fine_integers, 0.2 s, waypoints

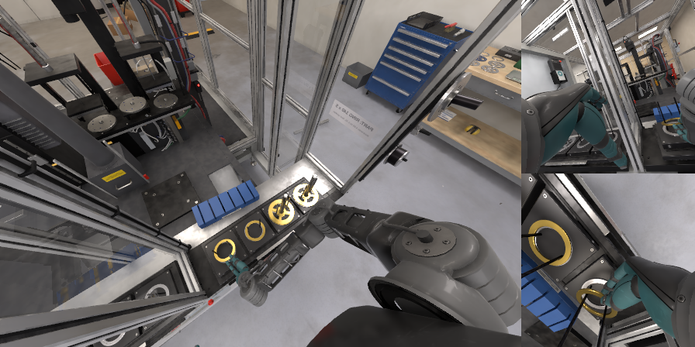R 369 -23 121, 96 8 -27, -27 -6 -96, 0, tips 16 41 124, 22 54 126, 5 53 125, -13 49 122. L 174 182 279, 65 -17 -74, -76 -20 -62, 96, tips 15 12 123, 21 -106 124, 4 -106 125, -13 -107 122. Base. Camera 210 -48 986, 38 -37 -85, -70 -72 0
36872,-2279,12118,-14825,13203,-10391,0,1627,4071,12428,2204,5363,12570,528,5344,12535,-1279,4881,12163,17404,18248,27911,-20071,17460,-9217,9600,1503,1201,12308,2111,-10569,12422,396,-10623,12529,-1256,-10689,12155,0,0,0

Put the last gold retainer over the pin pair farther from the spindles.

37000,-2200,11092,-15770,14265,-9359,58,1535,7182,10825,1904,3390,11588,510,4408,12044,-1191,4506,11984,17429,18278,27918,-20068,17459,-9214,9600,1503,1196,12309,2111,-10564,12424,396,-10617,12530,-1256,-10691,12154,4,14,1
